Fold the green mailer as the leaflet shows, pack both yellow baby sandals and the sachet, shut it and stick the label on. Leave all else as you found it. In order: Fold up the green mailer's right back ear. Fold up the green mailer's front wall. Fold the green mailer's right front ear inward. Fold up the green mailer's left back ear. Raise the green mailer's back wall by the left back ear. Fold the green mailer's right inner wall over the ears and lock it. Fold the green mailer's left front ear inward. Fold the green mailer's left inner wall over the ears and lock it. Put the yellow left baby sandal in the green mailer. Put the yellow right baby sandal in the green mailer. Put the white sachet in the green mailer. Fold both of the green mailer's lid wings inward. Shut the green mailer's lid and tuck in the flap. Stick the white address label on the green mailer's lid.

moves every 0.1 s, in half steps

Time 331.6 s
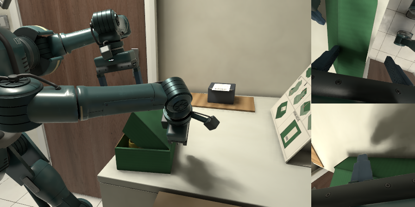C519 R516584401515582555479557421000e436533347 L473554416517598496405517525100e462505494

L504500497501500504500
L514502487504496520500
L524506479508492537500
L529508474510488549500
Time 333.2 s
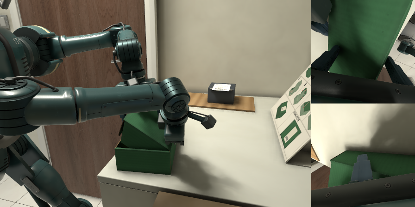C519 R512584402510582556486557419000e436534345 L487574408513599498402514517100e466513483

L510524500
L502516500501500506500
L498518500501500514500
L498520500502500518500
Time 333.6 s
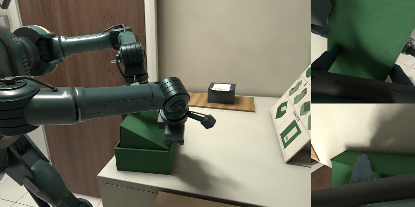C519 R512584402510582556486557419000e436534345 L488576408510599498402510517100e466515483

L498518502502500518500
L500512502503500514500
hold
hold
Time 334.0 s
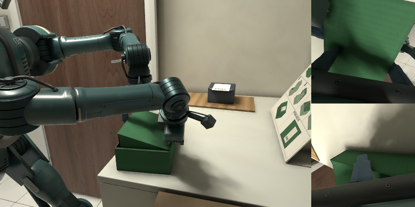C519 R512584402510582556486557419000e436534345 L488577408505600499402505517100e466516481

L496504501499498496500
L492498500497498486500
L487488498496498480500
L483480497496498482500
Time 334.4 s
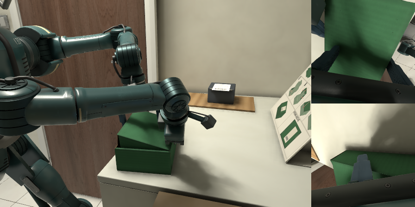C519 R512584402510582556486557419000e436534345 L486576408515599497403515516100e466515483

L467478500
L450478506500500500500
L440476508501500506500
L441480510502500510500
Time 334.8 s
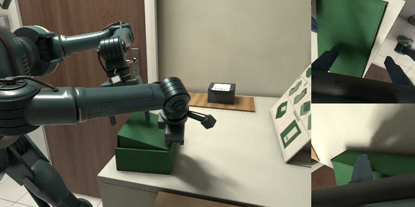C519 R512584402510582556486557419000e436534345 L476571409515599497402515516100e465512486

L458502506503500516500
L476522503504500520500
L488536500502500520500
L492536502502500518500
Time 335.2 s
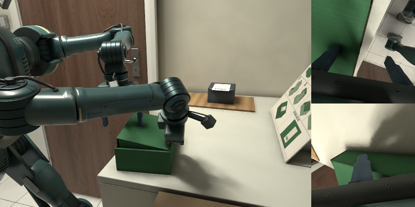C519 R512584402510582556486557419000e436534345 L471575410503600499401503516100e466514486

L496532501503500514500
L498524500502500510500
L500514500501500506500
hold
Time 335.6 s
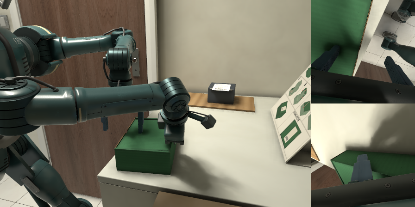C519 R512584402510582556486557419000e436534345 L470579410496600501401496516100e466517485

hold
hold
R507488493500502500540 L503470504500498500500
R511476484500504500540 L510440510502496498460e494464511
R509462474498504500540 L538436535502488487460e488458531
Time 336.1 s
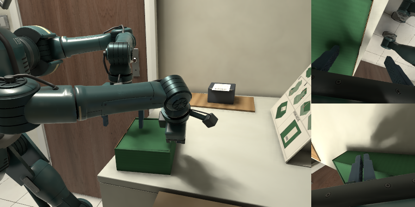C519 R513582400511582556485557419009e436532345 L471573411497600501401497515097e466514486

R504460469494502501540 L566458562504480479460
R503458467492500502540 L586474581507472472460
R502460469494500501533 L595480589506468468460
R502474477496500501500 L596482591505468466466
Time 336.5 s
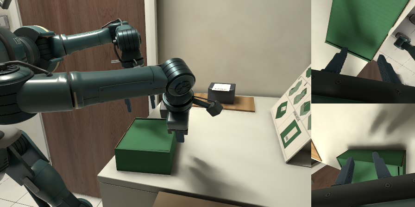C519 R514573394511584552484554417045e436527342 L488567426515599505401515497061e462510496

L596480591507470466500
L596482591508470468500
L596484593508468468500e482492532
L594490591506468468500
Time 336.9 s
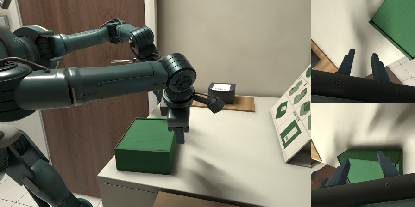C519 R514572392510585552484553417060e436526342 L508563445535592515410538477036e458509505

L592494590506470468500
L587502587506472468500
L584508585508472470500
L582512583506472470500
